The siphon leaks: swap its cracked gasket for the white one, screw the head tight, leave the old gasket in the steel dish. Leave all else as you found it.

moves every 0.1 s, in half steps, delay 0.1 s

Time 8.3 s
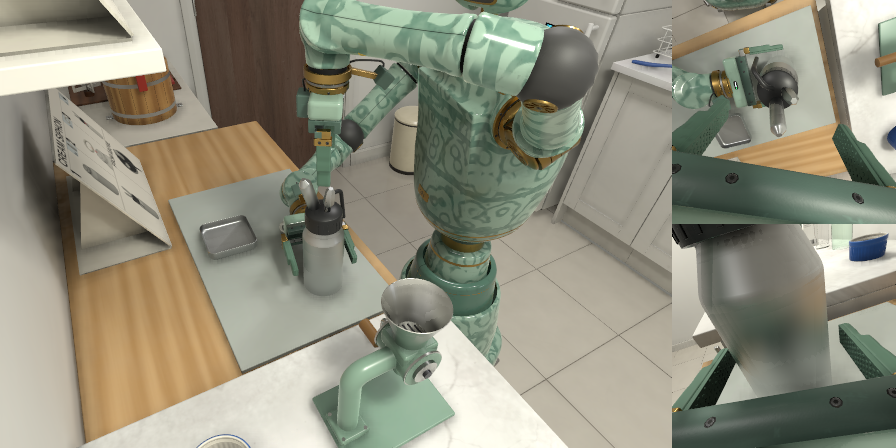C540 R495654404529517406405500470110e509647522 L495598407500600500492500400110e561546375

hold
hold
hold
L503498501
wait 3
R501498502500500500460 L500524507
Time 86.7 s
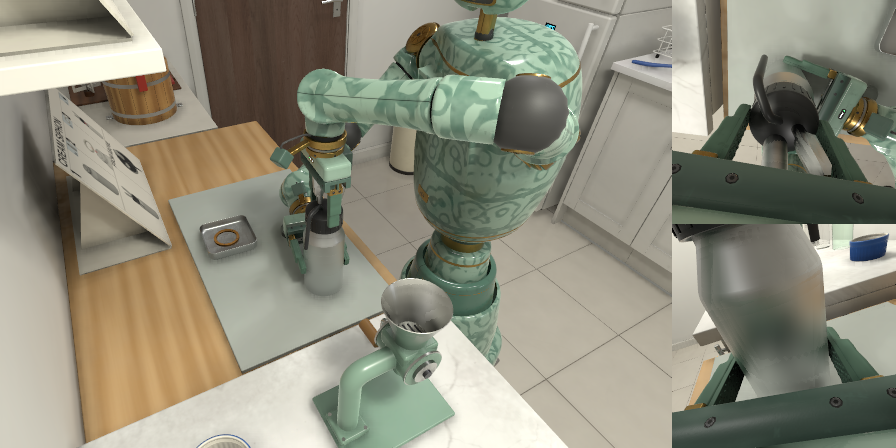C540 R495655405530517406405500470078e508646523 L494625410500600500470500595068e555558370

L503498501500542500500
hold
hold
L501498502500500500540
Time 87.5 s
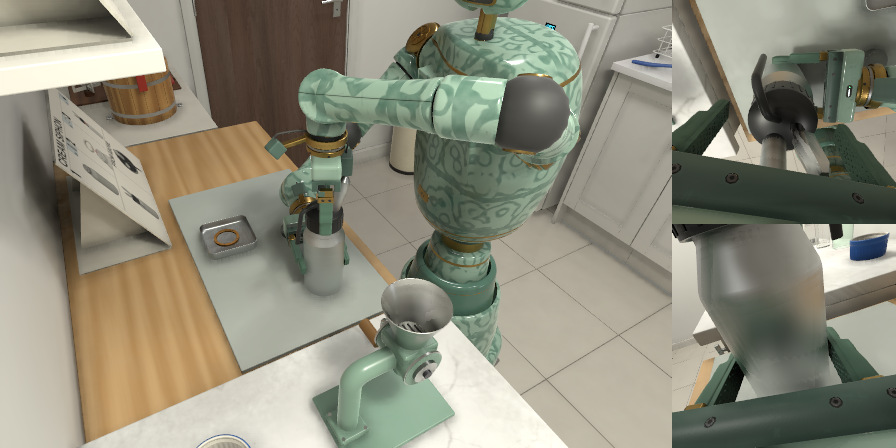C540 R495655404530517406405500470078e507646523 L495625410500600500498500600110e555558370

L500484500
L500470500500498500500
L500462500500486500500
L500464500500470500500
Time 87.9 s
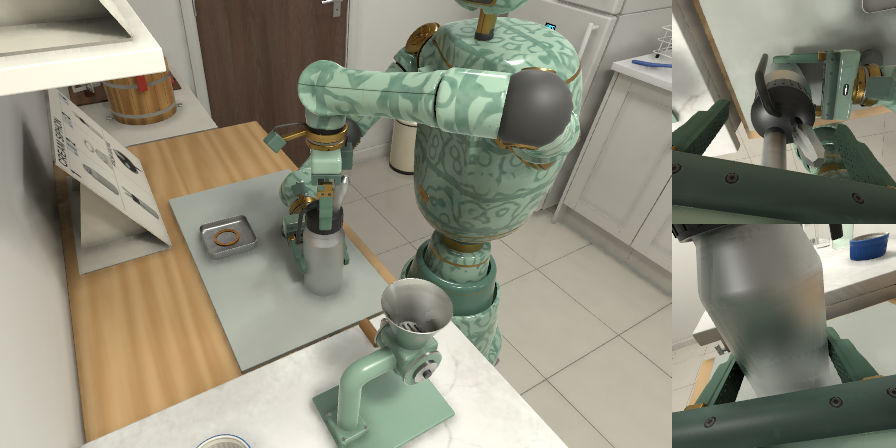C540 R495655404530517406405500470078e507646523 L494621410500600500496500600110e556556371

L500478500500438500500e502494503
L500492500500408500500e498500501
L500500500500394500500e498500501
L501500502500392500500
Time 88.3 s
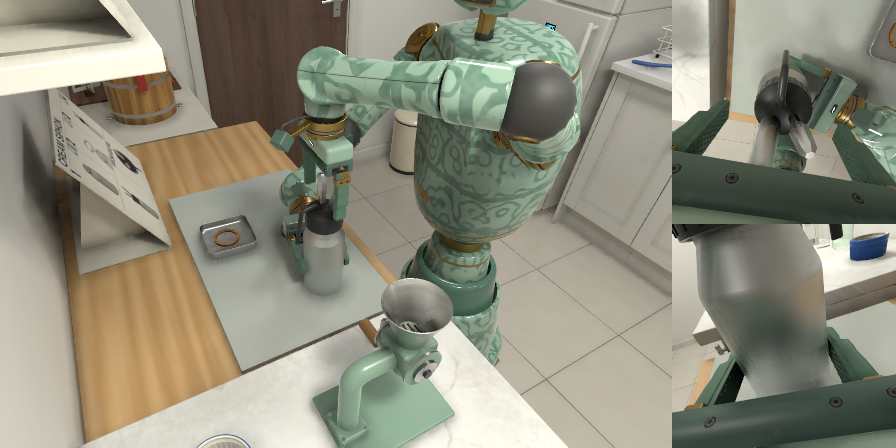C540 R495655404530517406405500470078e507646523 L494617409500600500447500585110e556554371

L501498502498392501500e498500501
L501498502498392501500
L503500501500392500500
L503500501500390500500e499502498
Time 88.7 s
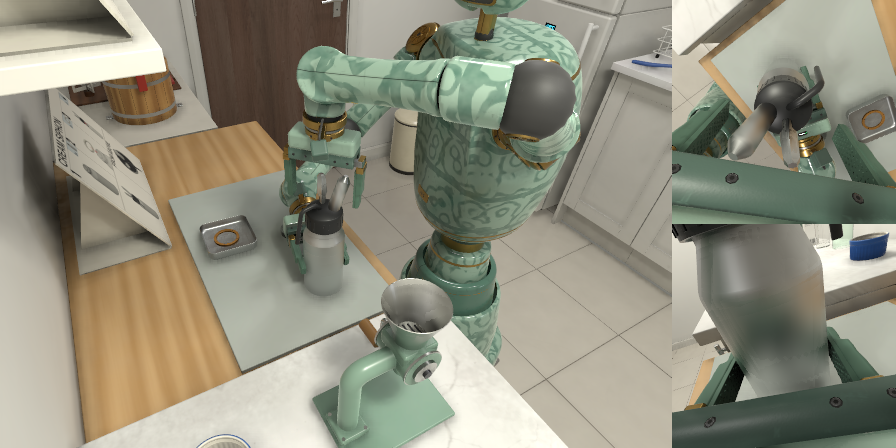C540 R495655404530517406405500470078e507646523 L494617410500600500402500522110e556554372

L500498500500390500500
L500498500500392500500
L501500502498392501500e502502499
L501500502498392501500
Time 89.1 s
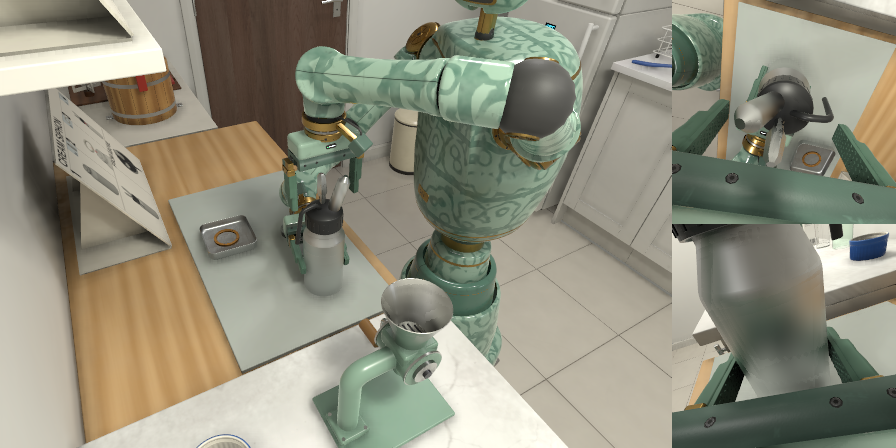C540 R495655404530517406405500470078e508646523 L494617410501600500416501445110e556554372

L502500499498392501500
L502498499499392503500e501502497
L501498502501392502500
L501498502500390500500
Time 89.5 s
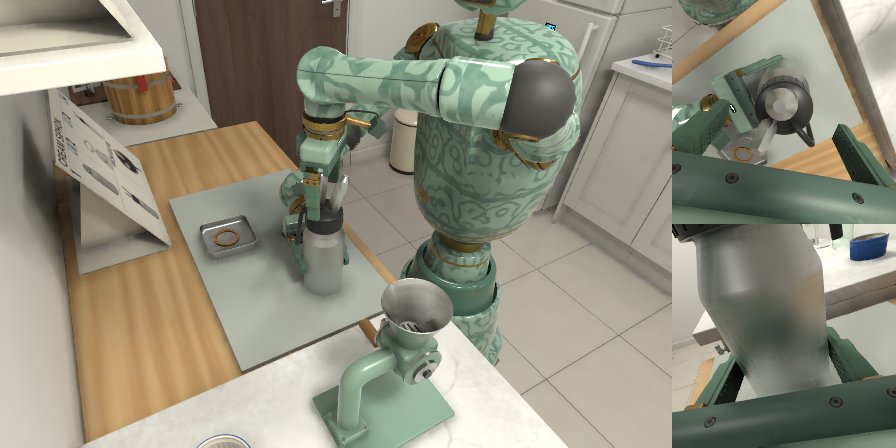C540 R495655404530517406405500470078e507646523 L494617409500600500480500402110e556554372

L501498502500390500500
L501498502498392501500e502500499
L503500501500392500500
L500500500500392500500
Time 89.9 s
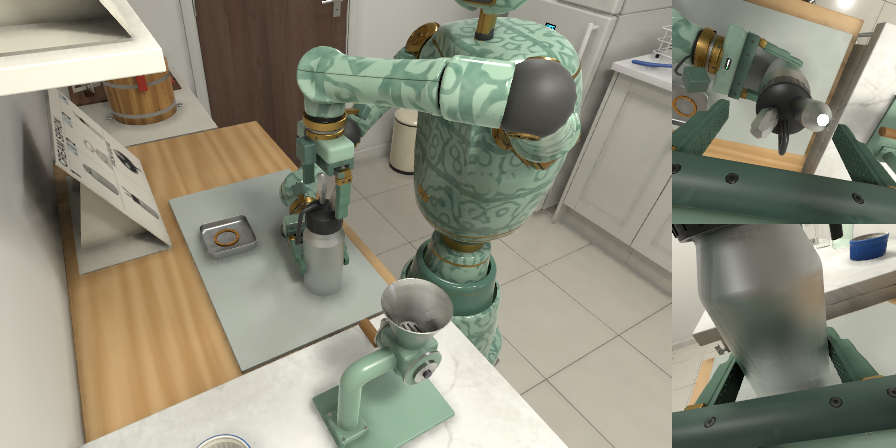C540 R495655404530517406405500470078e507646523 L494617410500600500557500418110e556554372

L500498500498392501500e499502498
L501498502498392501500
L503500501500392500500
L501500502500392500500e500500500
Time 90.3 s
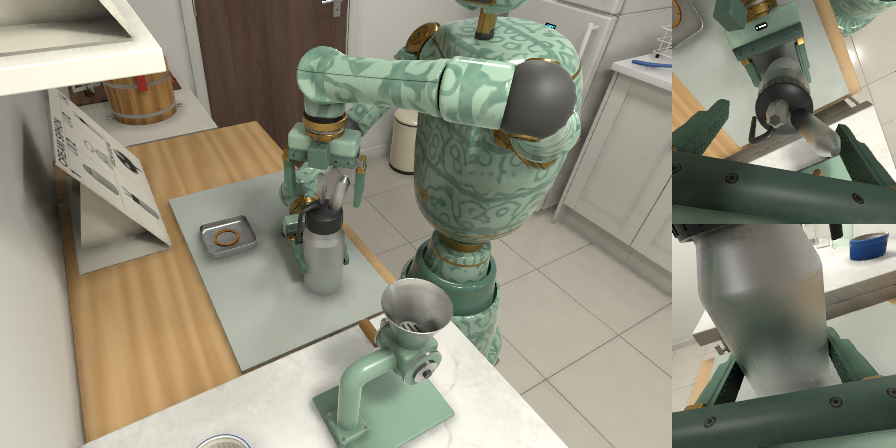C540 R495655404530517406405500470078e508646523 L494617410500600500599500483110e556554372

L500498500500392500500
L500498500500390500500
L501498502498390501500e502500499
L501502502498396501500
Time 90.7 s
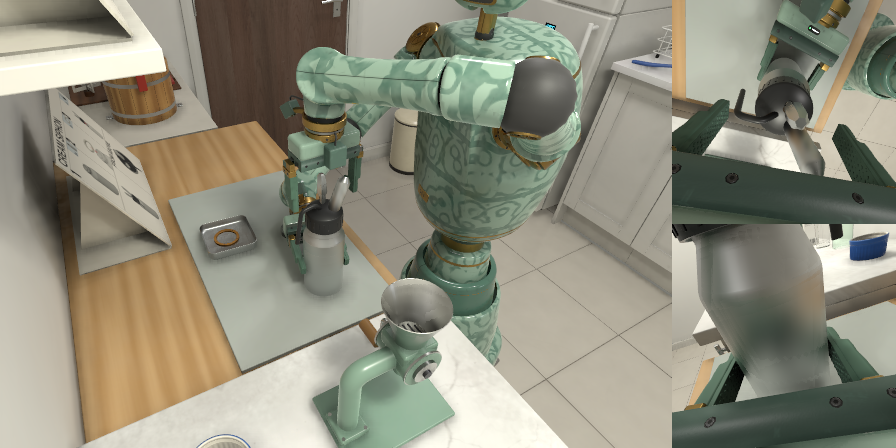C540 R495655404530517406405500470078e508646523 L494617409500600500581500559110e556553372

L503516501500422500500
L503530501500452500500
L503538501500478500500
L500536500
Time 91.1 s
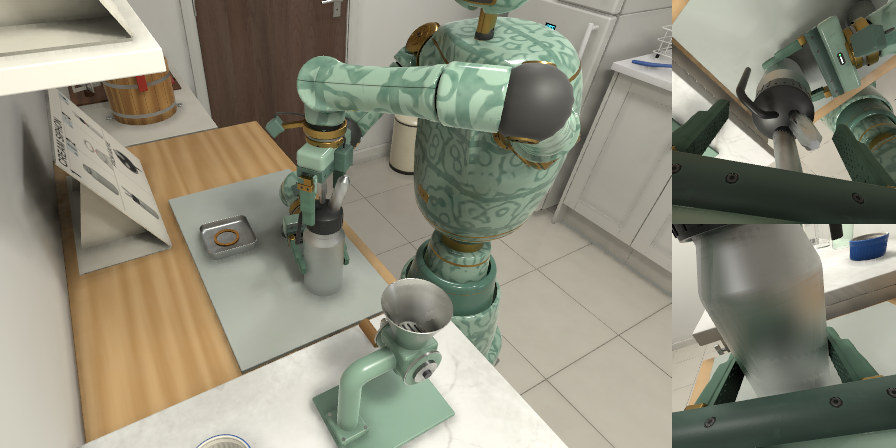C540 R495655404530517406405500470078e508646523 L494622410500600500543500590110e556555372

L501522502
L501508502
hold
hold
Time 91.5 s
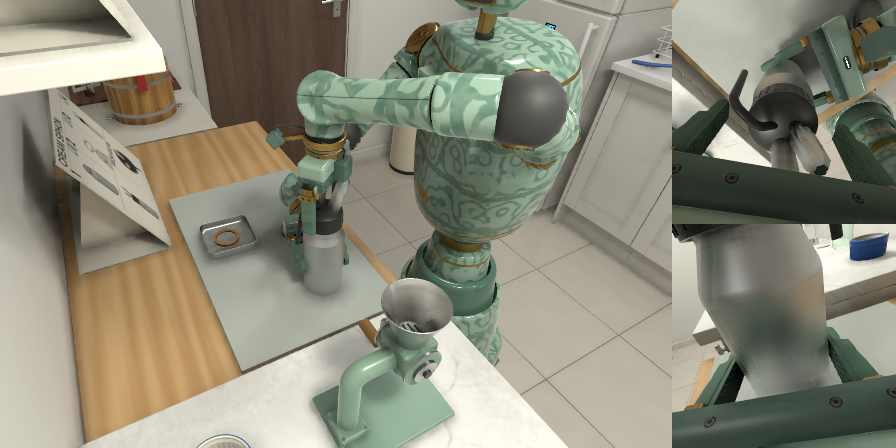C540 R495655404530517406405500470078e508646523 L494626410500600500542500591110e554557371

L501498502500500500460
L503498501500500500460
L502498499501500502460
L500498500501500502460
L501498502500504500490
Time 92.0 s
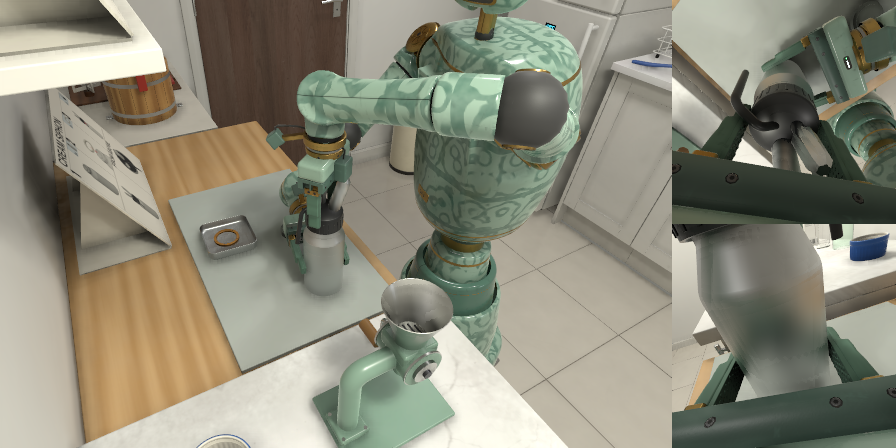C540 R495655405530517406405500470078e508646523 L494626409500600500542500591068e555557371

L501498502500528500490e499504498
L501498502500554500490
L503498501500572500500
L503498501500582500500e502500499
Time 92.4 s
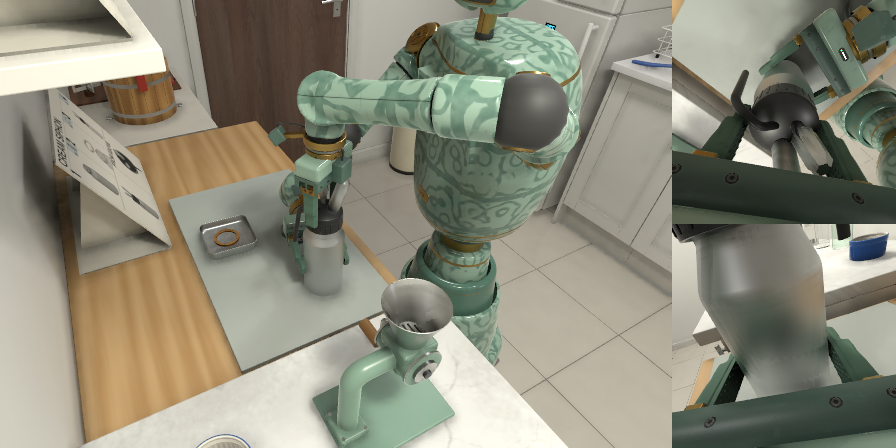C540 R495655405530517406405500470078e508646523 L494626409500600500559500581068e555557371

L501498502500586500500
L501498502499586498500
L501498502500586500500e500500500
L503498501500586500500
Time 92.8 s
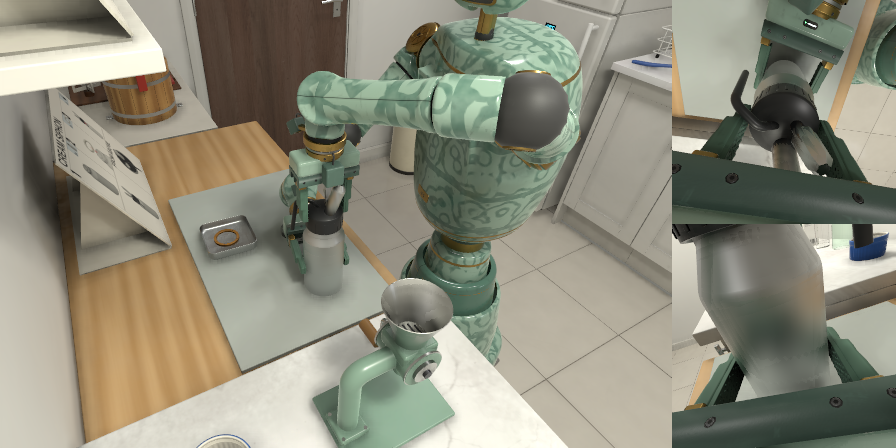C540 R495655404530517406405500470078e508646523 L494626410500600500597500525068e555557371

L503498501500582500500
L503498501500576500500e499504498
L501498502499566498500
L500498500500554500500
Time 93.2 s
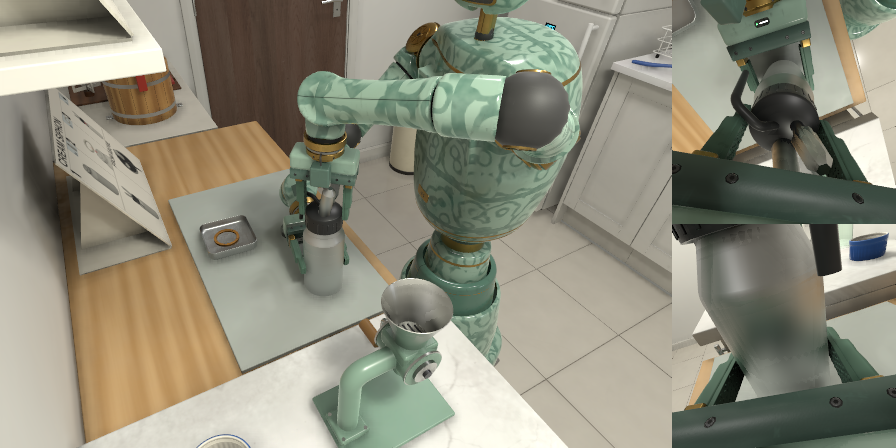C540 R495655404530517406405500470078e508646523 L494626410500600500596500473068e555557371

L503498501500540500500
L503498501500530500500
L501496502500518500500
hold
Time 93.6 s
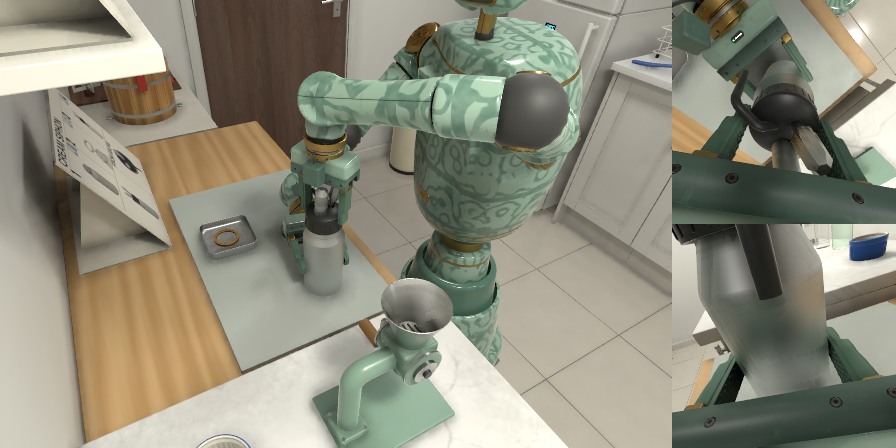C540 R495655404530517406405500470078e508646523 L494626410500600500583500444068e555557371

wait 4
L501494502
hold
hold
L501494502500526500500
L503494501500550500500
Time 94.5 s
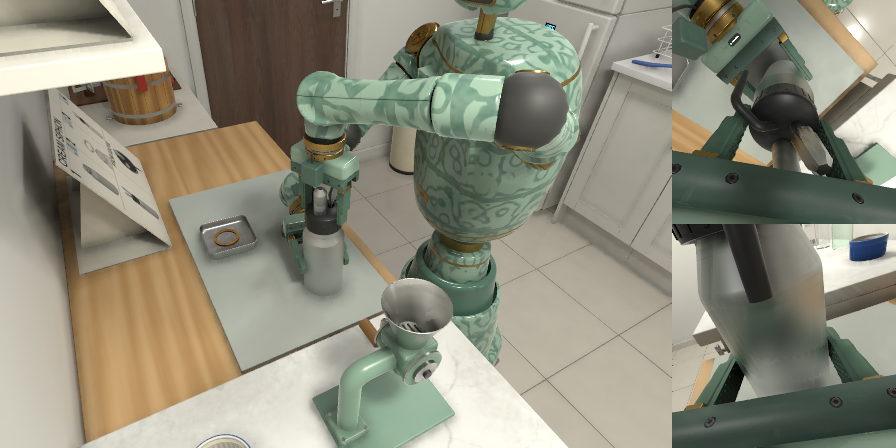C540 R495655404530517406405500470078e508646523 L494626410500600500581500442068e555557371

L503496501500540500500e501504497
hold
hold
hold
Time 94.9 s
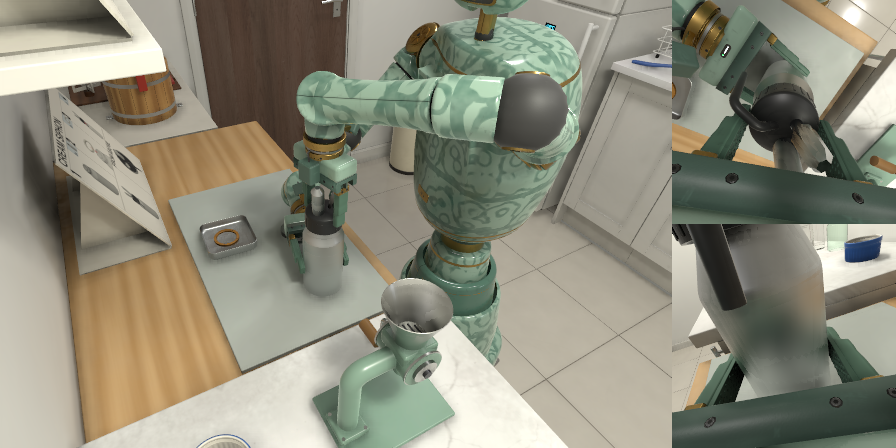C540 R495655404527517405404499472078e508647524 L494626409500600500567500426069e555557371

R504498502501494497532 L501496502500506500540
L501496502500506500540
L501496502500504500534
hold
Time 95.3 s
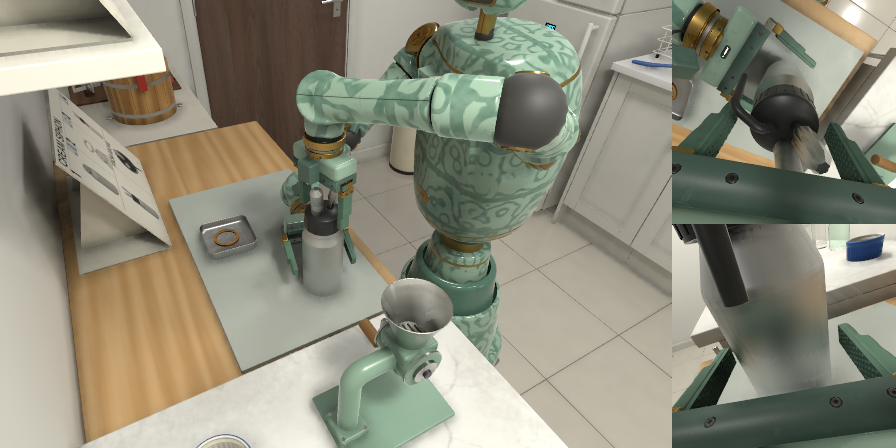C540 R495655404528517406404500471110e508646524 L494625410500600500566500425107e554557371

L503488501
L503464501
R498498513 L501438502
R492496536 L500416500
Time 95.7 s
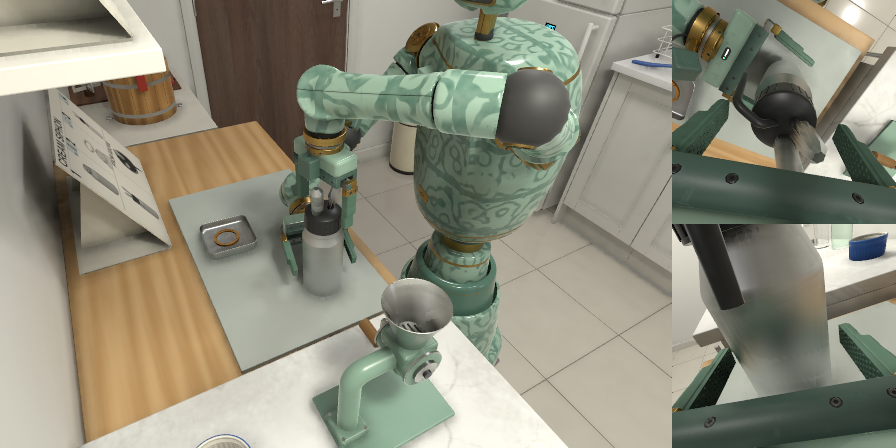C540 R495655404530517406405501470110e508646523 L494622410500600500565500424110e555555371

R481494561 L500402500e518462517
R473488582 L503394501501500502500e521462518
R473474590503498501500 L518410498504494507500e537472503
R474454587506498501500 L543442494508486514500e565494472
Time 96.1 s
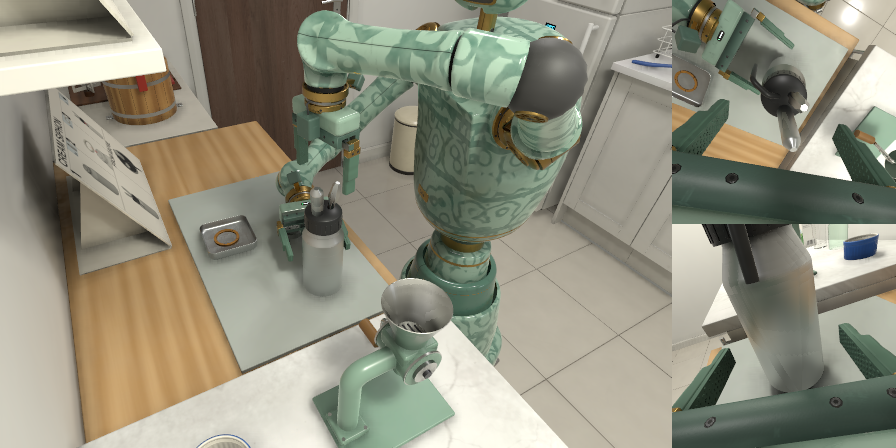C540 R491653416529517406405500470110e505647534 L494603410500600500565501424110e559548375

R476436579507500503500 L563470487511480521500e583518448
R479424569507500503500 L568488484513478525500
R481418564508498502500 L567498487515478524500
R480414562508498502500 L565502488514478522500
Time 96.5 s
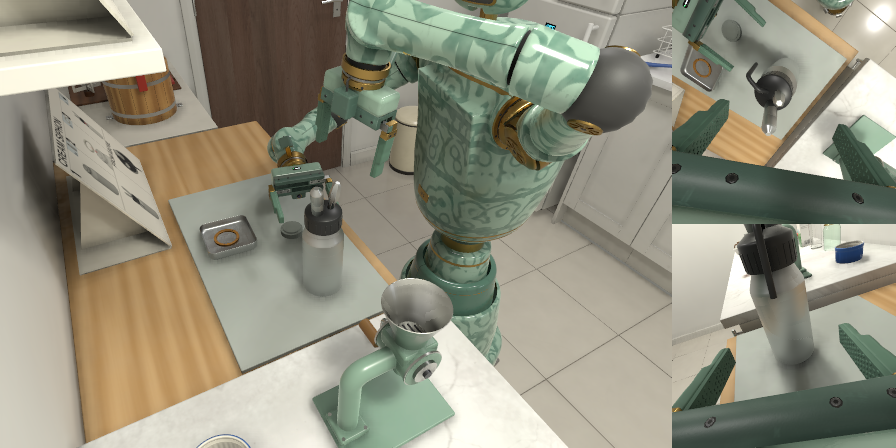C540 R486642433529522407404500470110e499641550 L506594407485599507573516434110e576550366

R479416558508498502500 L564502486514478522500
R482422554508500502500 L566500485514478522500
R487436543507500503500 L566498485514478522500
R491454531 L566498485514478522500
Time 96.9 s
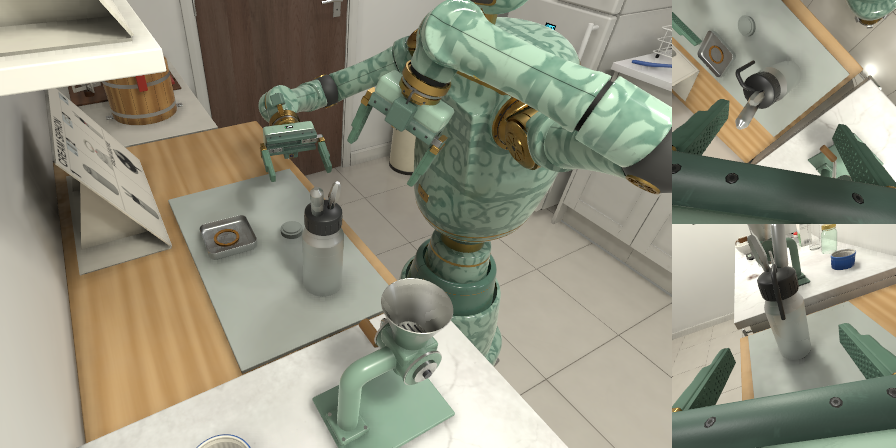C540 R482625446529528409405500470110e494629561 L519594404466593513578535449110e594564356

R494472518503498501500 L562500485511478521500
L554500488510480520500
R498496501500500500500 L543500490509486515500
R500500500 L529500494506490510500
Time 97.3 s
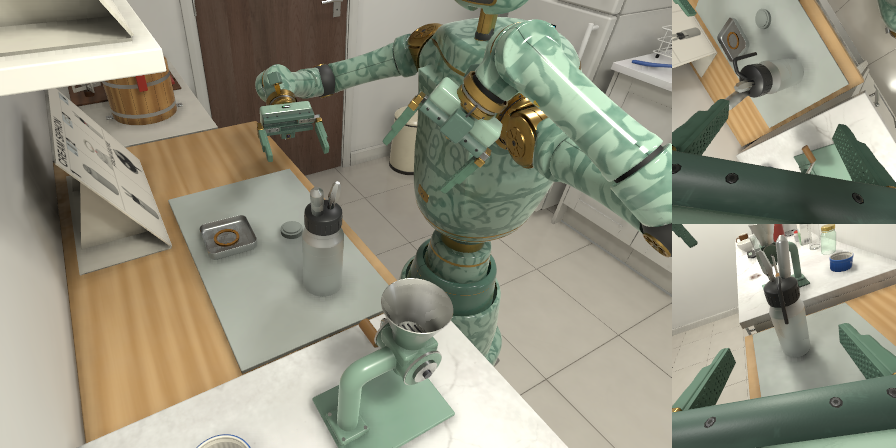C540 R481618450529531410405500469110e492624563 L532594400449585514578552465110e607585352

L517500497
L506498499500498500500
hold
L500500500
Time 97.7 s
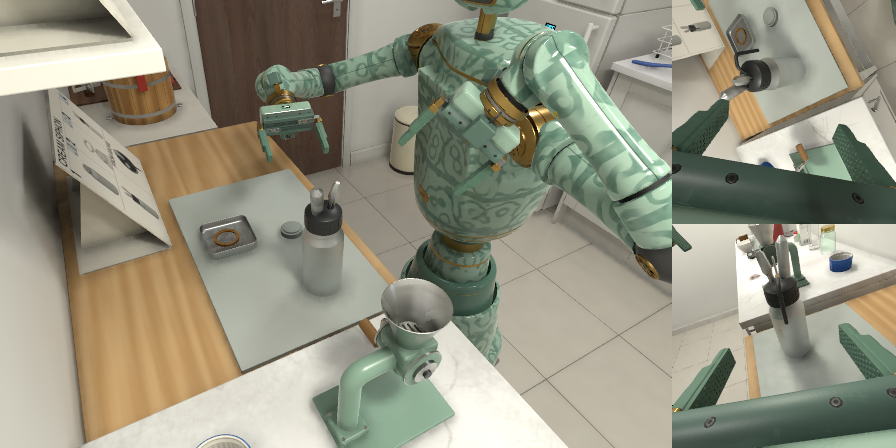C540 R481618450529531409405500470110e492625563 L536594399444582514577557471110e609593352

hold
hold
hold
hold
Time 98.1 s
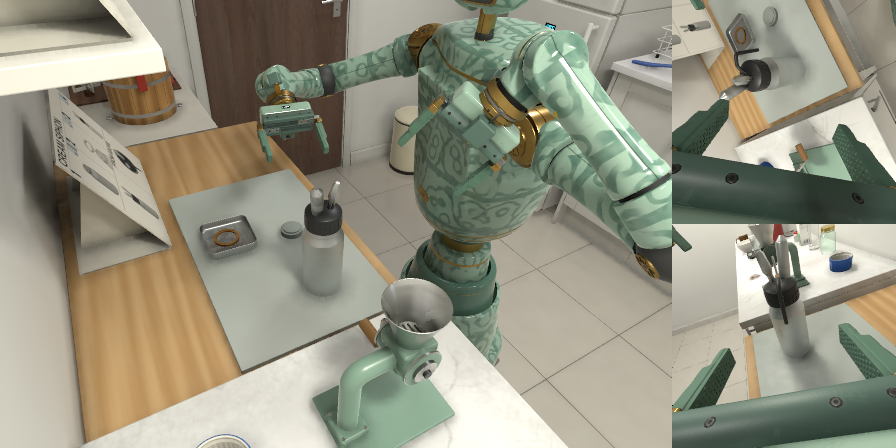C540 R481618450529531409405500470110e492625563 L536594399444582514577557471110e609593352

hold
hold
hold
hold
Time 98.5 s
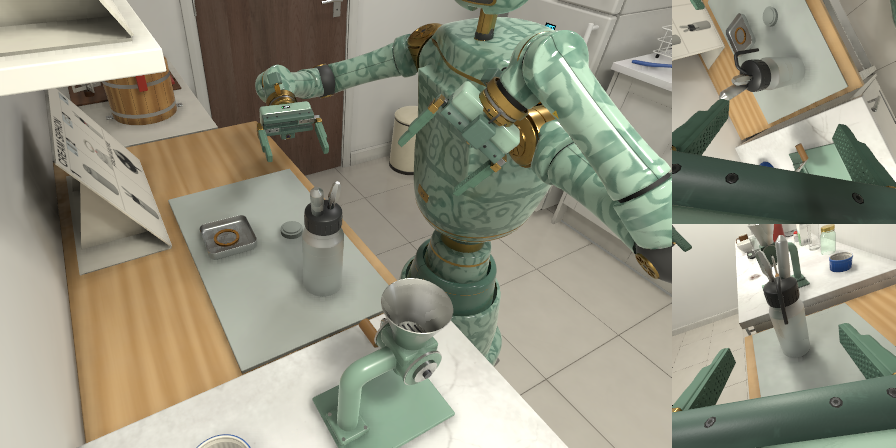C540 R481618450529531409405500470110e492625563 L536594399444582514577557471110e609593352

hold
hold
hold
hold
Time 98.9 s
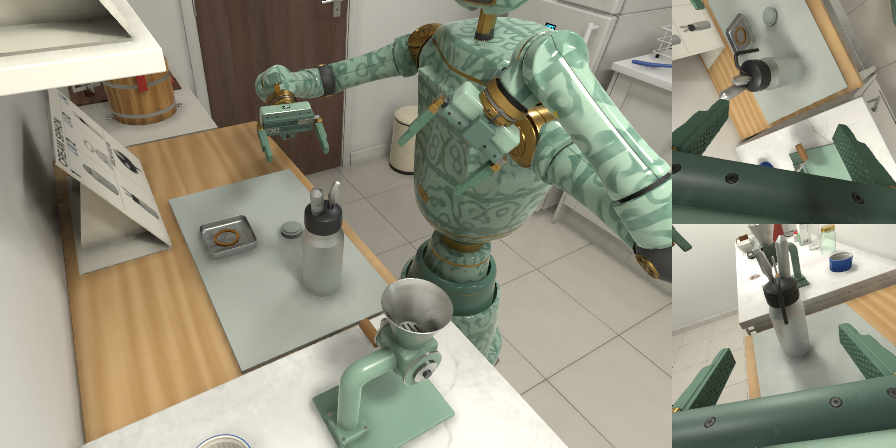C540 R481618450529531409405500470110e492625563 L536594399444582514577557471110e609593352

done
